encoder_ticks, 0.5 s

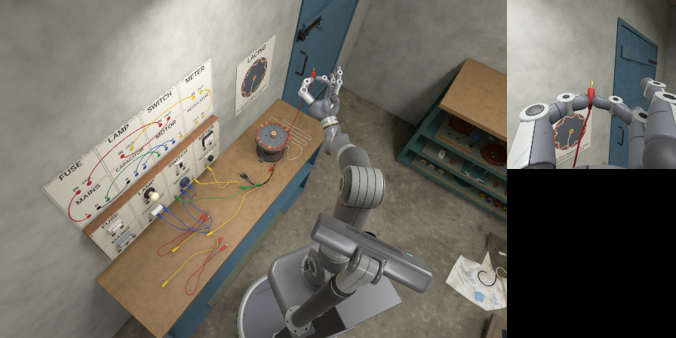R joints 5 6 -25 127 -3 -78 134, 667 -208 1501, 95 -8 31, -8 -100 -1, 4, tips 0 -16 160, 30 94 177, 0 12 162, -30 94 177. Torso joints 885. Base. Camera -119 443 2381, 47 -26 -85, -38 -92 7
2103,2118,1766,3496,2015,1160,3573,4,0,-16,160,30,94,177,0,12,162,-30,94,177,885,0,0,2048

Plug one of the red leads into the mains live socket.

2080,2046,1783,3470,1983,1279,3525,0,0,-6,153,30,95,177,0,-3,153,-30,95,176,885,0,0,2048
